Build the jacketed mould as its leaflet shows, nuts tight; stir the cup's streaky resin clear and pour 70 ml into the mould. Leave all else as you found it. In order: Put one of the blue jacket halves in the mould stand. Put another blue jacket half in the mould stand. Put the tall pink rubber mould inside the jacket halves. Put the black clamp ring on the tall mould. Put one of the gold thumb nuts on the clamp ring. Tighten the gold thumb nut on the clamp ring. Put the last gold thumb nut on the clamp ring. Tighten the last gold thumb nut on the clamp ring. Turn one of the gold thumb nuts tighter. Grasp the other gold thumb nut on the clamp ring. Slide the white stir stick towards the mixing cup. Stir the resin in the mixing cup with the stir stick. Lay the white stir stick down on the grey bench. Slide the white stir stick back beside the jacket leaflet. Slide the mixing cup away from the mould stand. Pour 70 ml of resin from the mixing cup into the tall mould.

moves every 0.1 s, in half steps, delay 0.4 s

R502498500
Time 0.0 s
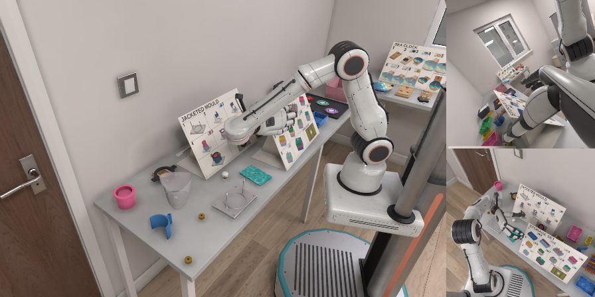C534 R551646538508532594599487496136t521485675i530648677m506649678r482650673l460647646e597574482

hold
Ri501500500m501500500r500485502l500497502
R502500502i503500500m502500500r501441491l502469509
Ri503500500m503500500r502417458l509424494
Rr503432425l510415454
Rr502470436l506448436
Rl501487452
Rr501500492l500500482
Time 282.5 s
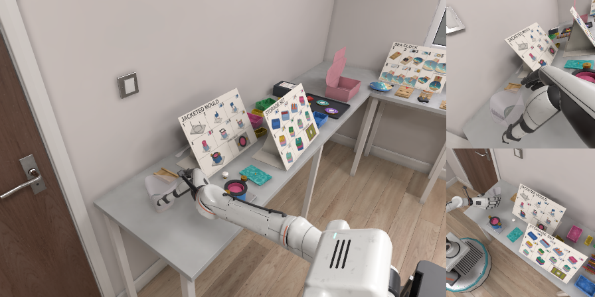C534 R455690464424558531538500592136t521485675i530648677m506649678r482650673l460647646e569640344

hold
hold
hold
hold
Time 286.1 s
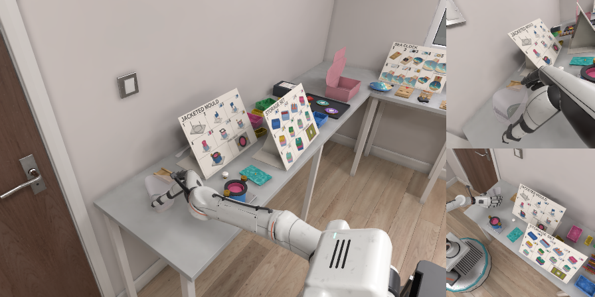C534 R448695468425558531538500593136t521485675i530648677m506649678r482650673l460647646e562638350

hold
R500500500
hold
hold
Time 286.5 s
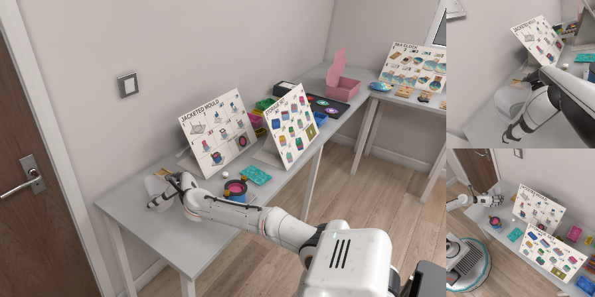C534 R444698469425558531538500593136t521485675i530649677m506649678r482650673l460647646e558638354

hold
hold
Ri501500500
hold
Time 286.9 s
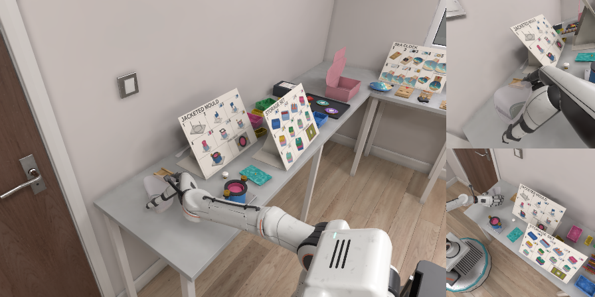C534 R443699470424558531538500592136t521485675i530649677m506649678r482650673l460647646e557638354

hold
hold
hold
Ri499500500
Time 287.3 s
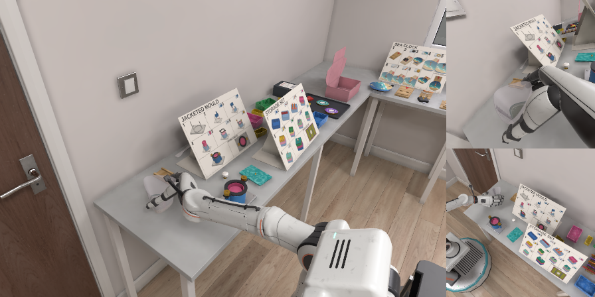C534 R443699470424558531538500592136t521485675i530649677m506649678r482650673l460647646e557638354

hold
hold
hold
hold
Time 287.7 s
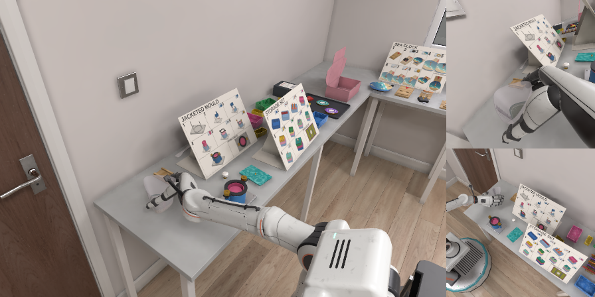C534 R443699470424558531538500592136t521485675i530649677m506649678r482650673l460647646e558638354

hold
hold
hold
hold
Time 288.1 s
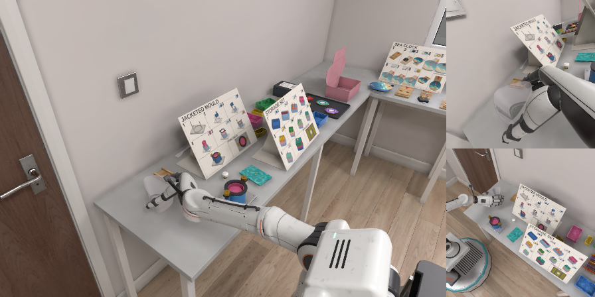C534 R443699470424558531538500592136t521485675i530649677m506649678r482650673l460647646e558638354

hold
hold
hold
hold
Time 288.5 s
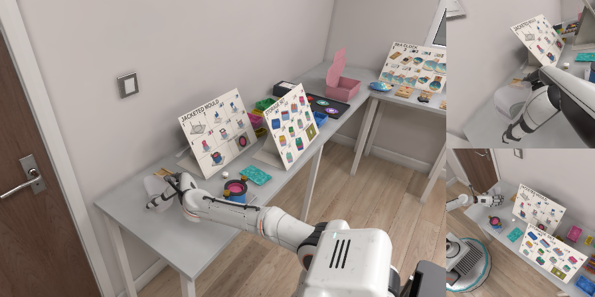C534 R443699470424558531538500592136t521485675i530649677m506649678r482650673l460647646e558638354

hold
hold
hold
hold
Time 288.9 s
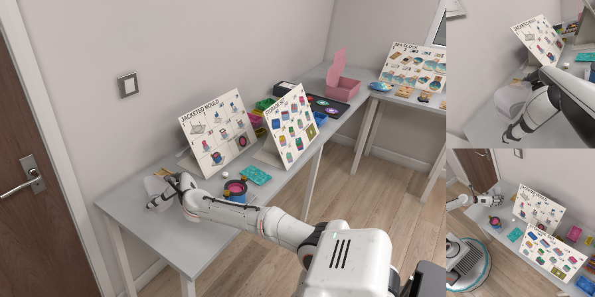C534 R443699470424558531538500592136t521485675i530649677m506649678r482650673l460647646e558638354

hold
hold
hold
hold
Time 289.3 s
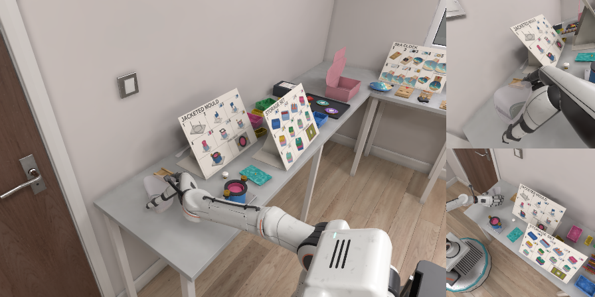C534 R443699470424558531538500592136t521485675i530649677m506649678r482650673l460647646e558638354

hold
hold
hold
hold
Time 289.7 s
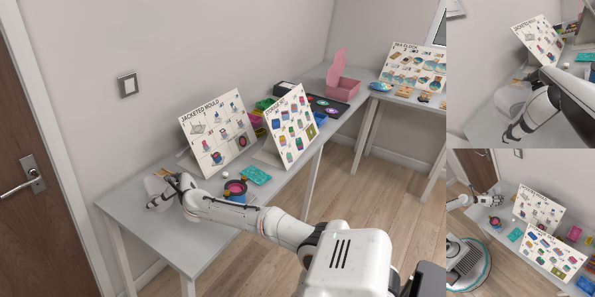C534 R443699470424558531538500592136t521485675i530649677m506649678r482650673l460647646e558638354

hold
Rt500502501i500497501m500499500r500499500
R500498504t500506502i500493502m500495500r500495500l500497502
R497498506500502502500t500509501i500496501
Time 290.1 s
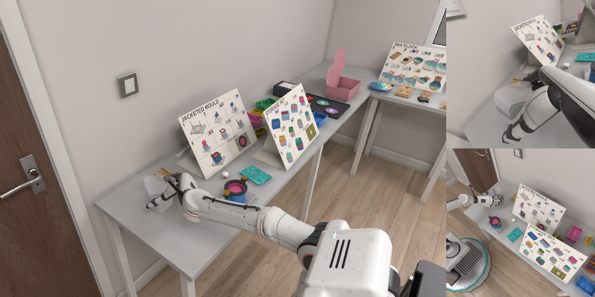C534 R443699470424558531538500592136t521485675i530649677m506649678r482650673l460647646e558638354

Rt500507501m500496500r500496500l500497502
R500498500500500500500t500499500m500496500r500496500l500498501
Rm500496500r500496500l500497502
Rm500496500r500496500l500495502
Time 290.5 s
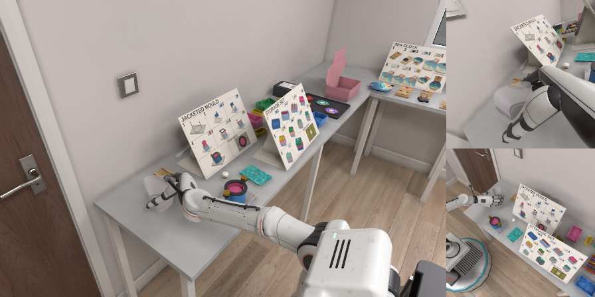C534 R443699470424558531538500592136t521487676i529646678m506648678r482648673l460646646e557638354

Rm500496500r500496500l500496502
Rm500496500r500496500l500500501
Rm500496500r500496500
Rm500496500r500496500l500496502
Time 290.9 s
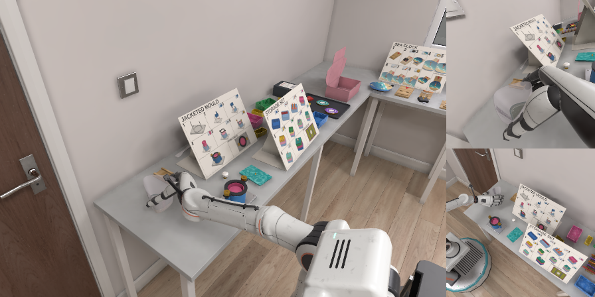C534 R442699470424557532539500592134t521488676i529645678m506642678r482642673l461641649e557638354

Rm500496500r500496500l500495502
Rm500495500r500496500l500495502
Rm500495500r500496500l500495502
Rm500495500r500496500l500494501
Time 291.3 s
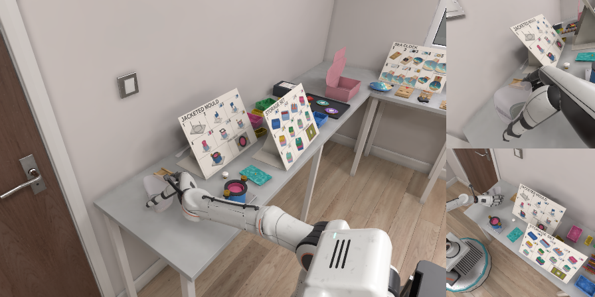C534 R443699470424557532539500592131t521488676i529645678m506637678r482637673l460638651e557638354

Rm500495500r500496500l500495501
Rm500495500r500496500l500494500
Rm500495500r500496500l500495500
Rm500495500r500495500l500496500
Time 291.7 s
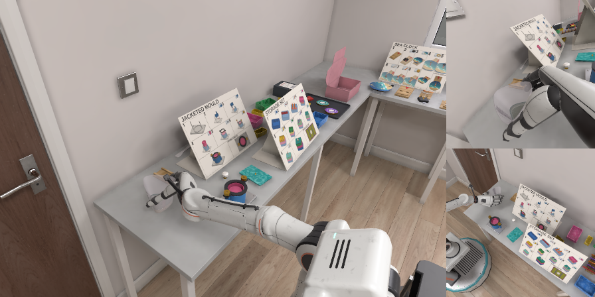C534 R443699470424557532539500592128t521488676i529645678m506631678r483632673l461629654e557638354

Rt500509502i500495501m500498499r500503500l500511498
Rt500520504i500490502m500497499
Rt500527504i500486503m500494499
Rm500491499
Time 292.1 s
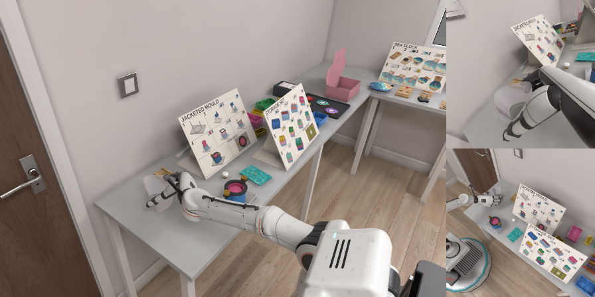C534 R443699470424557532539500592126t521488676i529645678m506626678r483627673l461621655e557638354

Ri500489502m500490499l500499500
Rt501521503r500499500
hold
hold
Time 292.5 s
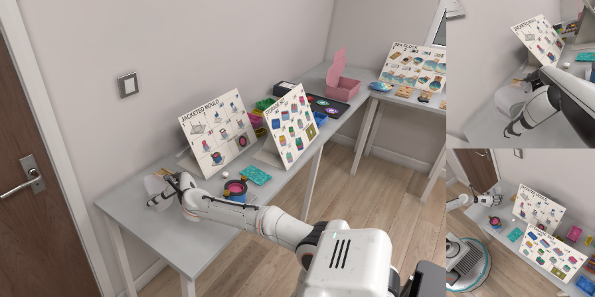C534 R442699470424557532538500592117t521494678i529640679m506626678r483629673l461632653e557638354

R500494500
R500488500
R502480500
R502474498
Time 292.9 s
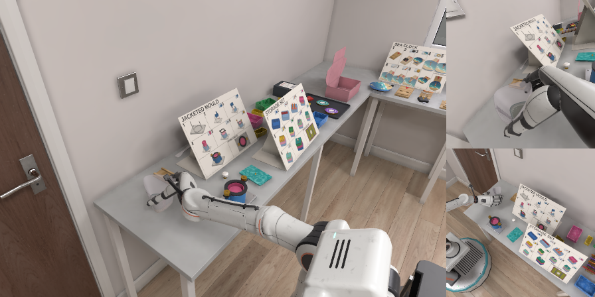C534 R442699470424557532539500592116t521495678i529638679m506626678r483629673l461631653e557638354

R502476498
R500482500
hold
R502494500
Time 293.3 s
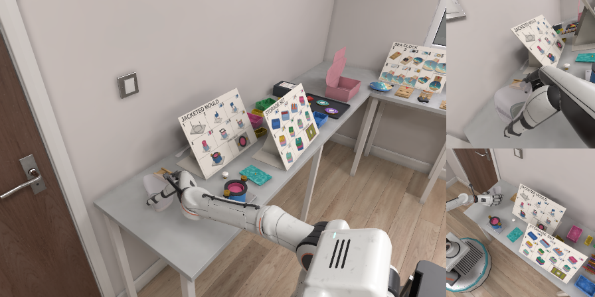C534 R442697470424557532539500592116t521495678i529637679m506625678r483629673l461631653e557638354

hold
hold
R502488500
R504476498
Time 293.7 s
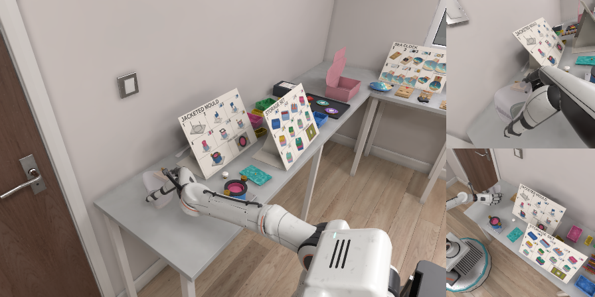C534 R442693470424557532539500592116t521495678i529637679m506625678r483629673l461631653e558638354

R516456499498498498500
R532440501496496496500
R550424501497494494500
R562422500495494489500
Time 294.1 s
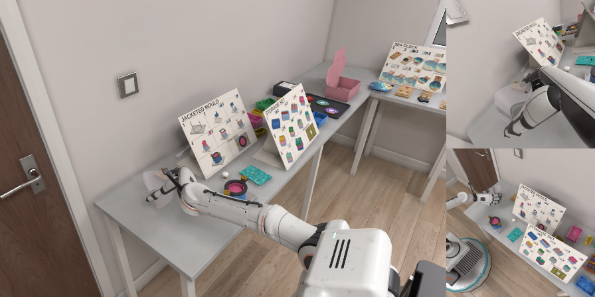C534 R442693470424557532539500592116t521495678i529637679m506625678r483629673l461631653e558638354

R570426500495492488500
R576432501495490488500
R584444502493490487500
R590456502493490485500
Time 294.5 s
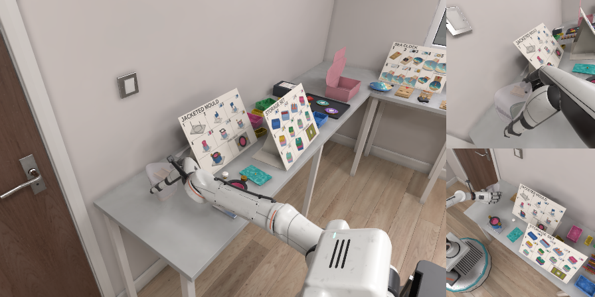C534 R449681470425560529537501593116t521495678i529637679m506625678r483629673l461631653e562638349

R596472501493490483500
R598484501493490483500
R600492501494490481500
R602496501492488481500
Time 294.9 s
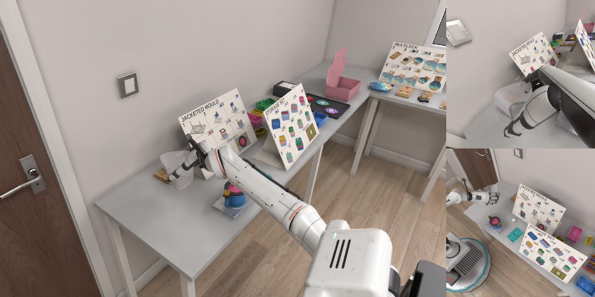C534 R466667470429568521531503595116t521495678i529637679m506625678r483629673l461631653e565639342

R600498503492490481500
R602500503492490481500
R600500501494490481500
R600502503494490481500
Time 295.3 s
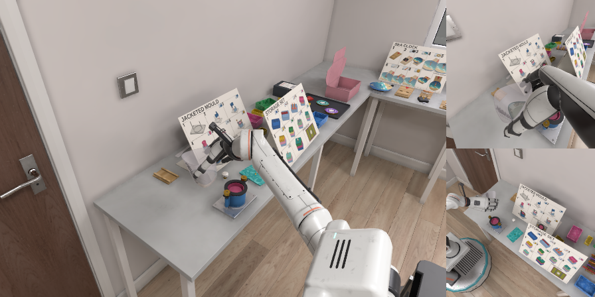C534 R487663470436576512524504597116t521495678i529637679m506625678r483629673l461631653e563640336

R602508503492490479500
R600516503492490479500
R598526503494492481500
R594534503494492481500
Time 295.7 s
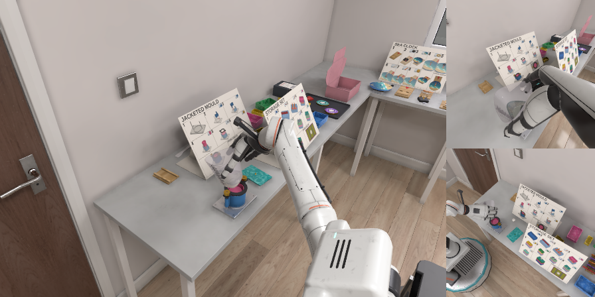C534 R509663469445584503516507598116t521495678i529637679m506625678r483629673l461631653e557640336

R576540503494492481500
R556544505493494483500t500520502i499492501m501491500
R526534506495496489500
R497518506
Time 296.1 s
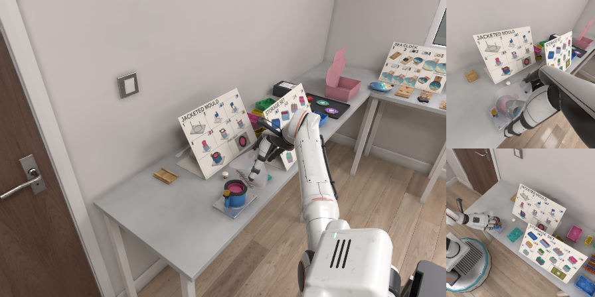C534 R531666469457590496510509599116t521495678i529637679m506625678r483629673l461631653e553639340

R488506503
R494502499
R500500500500500498500
hold
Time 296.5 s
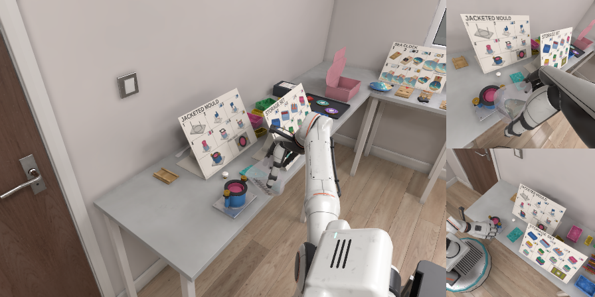C534 R543674470465593491506512599114t521496678i529637679m506626678r483629673l461631653e552638344

hold
R494500499500500496500
R488500501499500492500
R478502504495500484500
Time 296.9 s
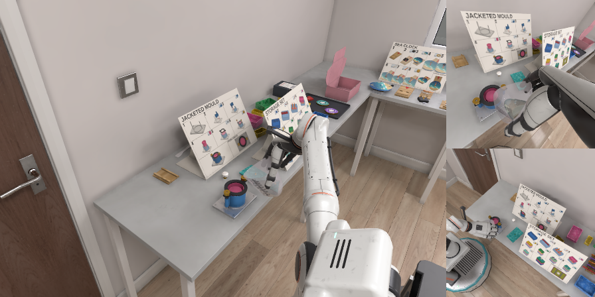C534 R542675470467594490506512599114t521496678i529636679m506626678r483629673l461631653e553638344

R469506509494500477500
R463506509494500473500
R463506509496500474500
R473502508498500480500
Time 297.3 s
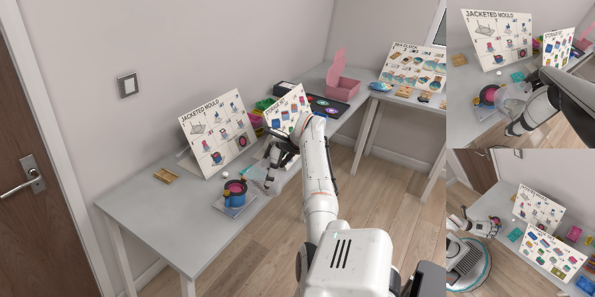C534 R541676470469595490507513599114t521496678i529636679m507626678r483629673l461631653e553638344

R482502504497498486500t501519503i501494502m499490500
R488500503497498488500
R490498501495500488500
R490498503495500486500
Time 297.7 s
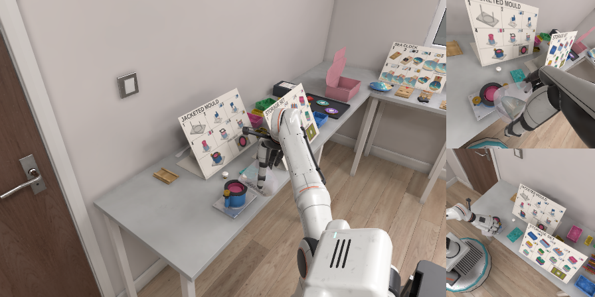C534 R535677472487598486510515598114t521496678i528636679m507626678r483629673l461631653e555638348

R488496503495498486500
R488496501495498486500
R490496501497500484500
R490496503497500484500
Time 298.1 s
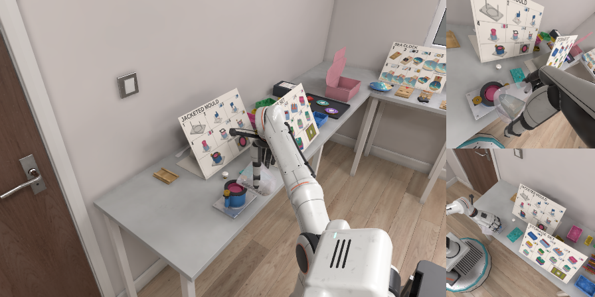C534 R532678473498599484512516598116t521495678i529639679m506625679r483629673l461631653e555638353

R488496503495500486500
R490494501495500488500
R494496499
R498496500498498496500
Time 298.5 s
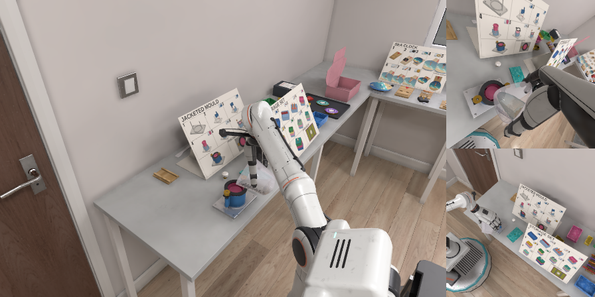C534 R531677473509598481513517598116t521495678i529639679m506625679r483629673l461631653e554637357

hold
R498498500
R500498500500500498500
R500498500
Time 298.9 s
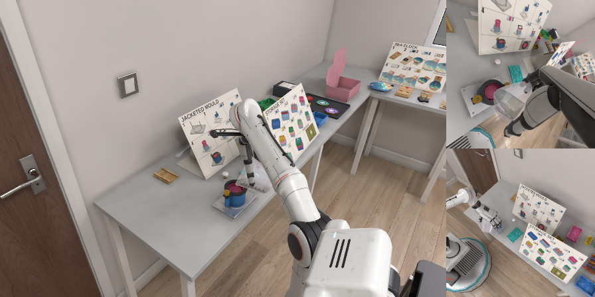C534 R529677473518596479515518597116t521495678i529639679m506625679r483629673l461631653e553638361

hold
hold
R498496500500502498500
Rt500519503i500491502m500491500
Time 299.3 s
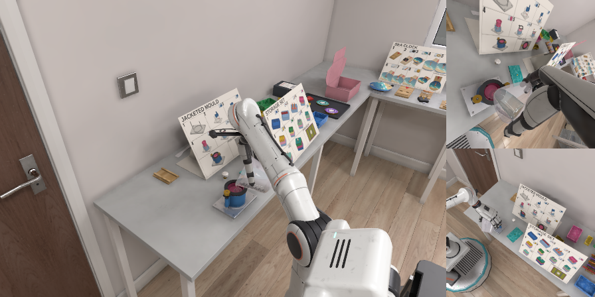C534 R529676474519596479515519597116t521495678i529639679m506625679r483629673l461631653e552638362

R498498498498500498500
hold
R500498500
R500496500
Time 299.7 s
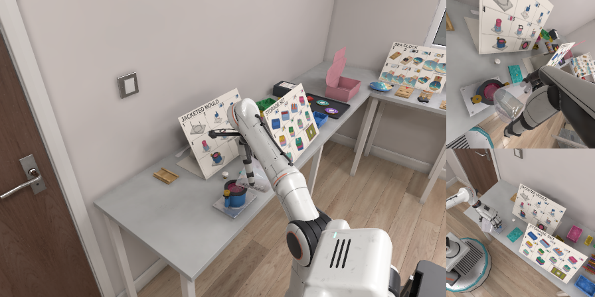C534 R529676474520596479515518597116t521495678i529639679m506625679r483629673l461631653e552638363

hold
R500498500500500498500
R500498500
hold
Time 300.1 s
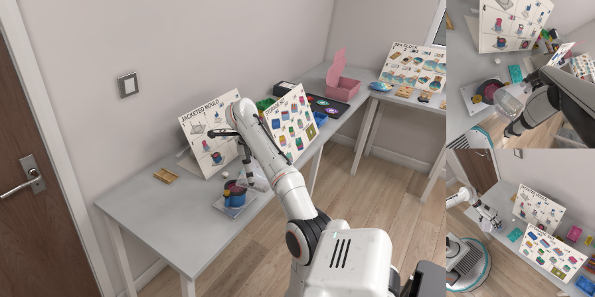C534 R528676474521595478516519597117t521494678i529638679m506625679r483629673l461631653e552638363

hold
R498498500500500498500
hold
hold
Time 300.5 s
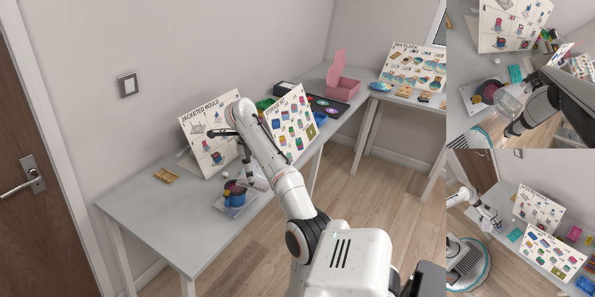C534 R528676474522595478516519597117t521494678i529638679m506625679r483629673l461631653e552638364

R500498498
R500498498498500498500
hold
R500498500
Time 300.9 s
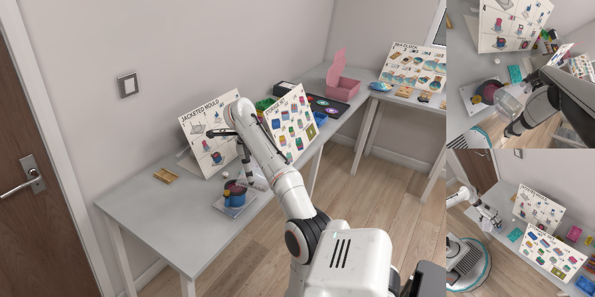C534 R528676474523595478516518597117t521494678i529638679m506625679r483629673l461631653e551638364

hold
R500498500500500498500
R498498500
hold
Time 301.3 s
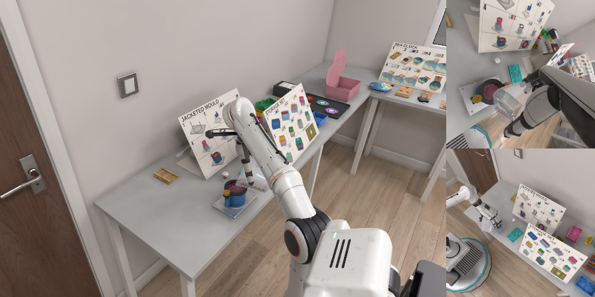C534 R528676474523595477516519597117t521494678i529638679m506625679r483629673l461631653e551638364

R500496500
hold
hold
hold
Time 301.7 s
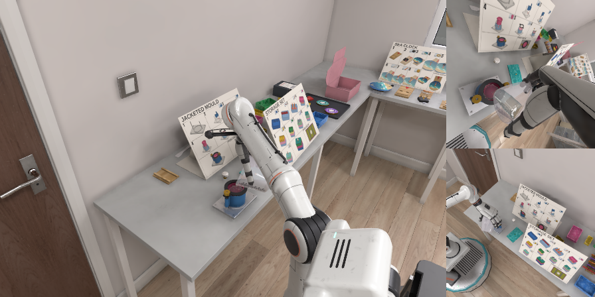C534 R528676474524594478516519597117t521494678i529638679m506625679r483629673l461631653e551638365

hold
hold
hold
hold
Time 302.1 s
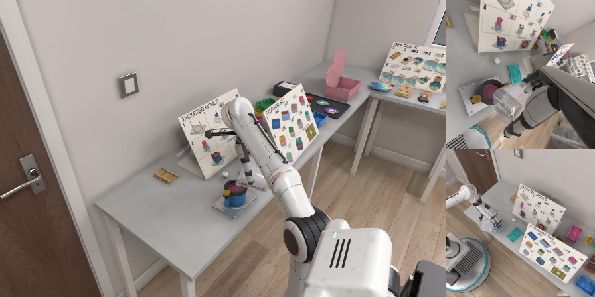C534 R528676474524594477516519597117t521494678i529638679m506625679r483629673l461631653e551638365

hold
hold
hold
R500498498500500498500
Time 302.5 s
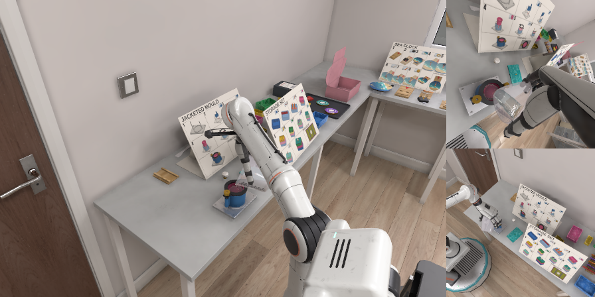C534 R528676474524594477516519597117t521494678i529638679m506625679r483629673l461631653e551638365

hold
R498498498498500498500
hold
R498498500500500498500
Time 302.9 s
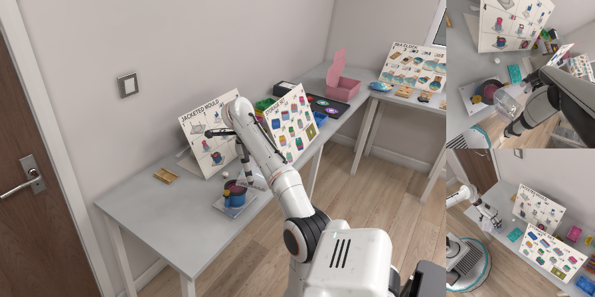C534 R528676474524594478516519597117t521494678i529638679m506625679r483629673l461631653e551638365

R500498500500500498500
R500498500
hold
hold
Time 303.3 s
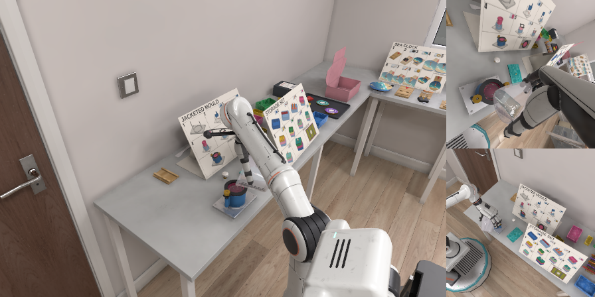C534 R528675474525594477517519597117t521494678i529638679m506625679r483629673l461631653e550638366

hold
hold
hold
hold
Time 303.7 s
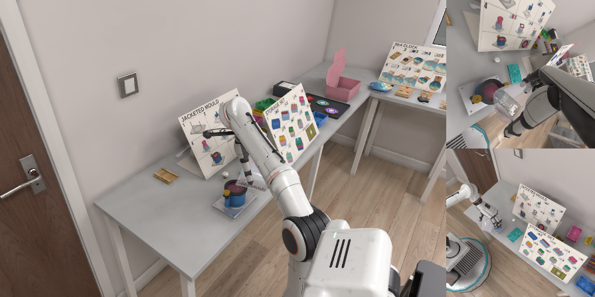C534 R528675474526594477517519597117t521494678i529638679m506625679r483629673l461631653e550638366

hold
hold
hold
hold
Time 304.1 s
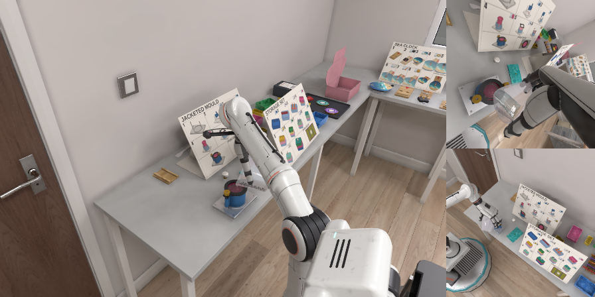C534 R528675474526594477517519597117t521494678i529638679m506625679r483629673l461631653e550638366

hold
R506500497501500506500
R512504495503500514500
R519504494506500523500
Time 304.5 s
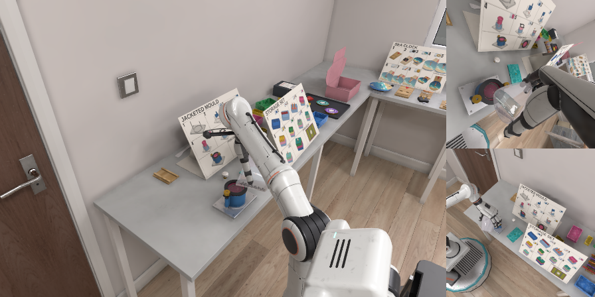C534 R528675474526594477517519597117t521494678i529638679m506625679r483629673l461631653e550638366

R521506494508500527500
R523502494508500527500
R521500494508500527500
R516500495508502525500
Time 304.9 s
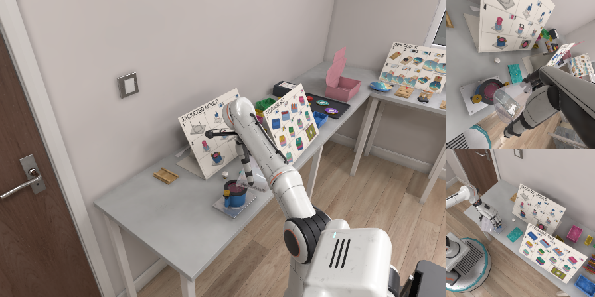C534 R528676474522595478516519597117t521494678i529638679m506625679r483629673l461631653e552638364

R512498497506502519500
R508498499503502510500
hold
hold
